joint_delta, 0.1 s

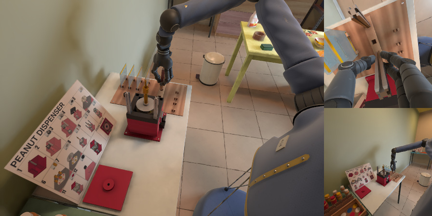R joints 127 40 -127 106 -72 23 -23, 752 -288 123, 0 0 -100, -99 12 0, 5, tips 0 -16 177, 15 14 179, -15 9 177. Torso joints 497. Base. Camera 402 451 788, 28 -61 -74, -89 -46 5

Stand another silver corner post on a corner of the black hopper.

R519479522519490531543495t500508497i500489496m500497499 B500500500
